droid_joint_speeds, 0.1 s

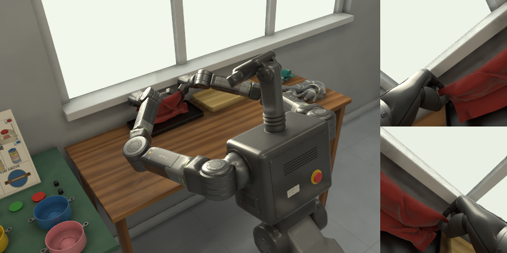R joints 93 19 -69 66 29 -58 52, 795 -110 104, 41 -1 -91, 91 0 41, 0, tips 16 40 123, 16 55 124, 7 45 63, -10 43 56, -22 41 51. L joints 93 21 -70 66 30 -57 52, 796 121 105, 41 0 -91, -91 0 -41, 0, tips 16 -40 123, 17 -55 125, 7 -45 63, -10 -43 56, -22 -42 51. Torso joints 145. Base. Camera -550 696 937, 71 -44 -55, -56 -82 -6

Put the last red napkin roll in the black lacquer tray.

[-0.01, 0.00, 0.00, 0.00, -0.01, 0.00, 0.01, 1.00, 0.000, 0.000, 0.000, 0.000, 0.000, 0.000, 0.000, 0.000, 0.000, 0.000, 0.000, 0.000, 0.000, 0.000, 0.000, -0.02, -0.01, 0.00, -0.01, -0.02, 0.01, 0.01, 1.00, 0.000, 0.000, 0.000, 0.000, 0.000, 0.000, 0.000, 0.000, 0.000, 0.000, 0.000, 0.000, 0.000, 0.000, 0.000, 0.000, 0.000, 0.000, 0.00]
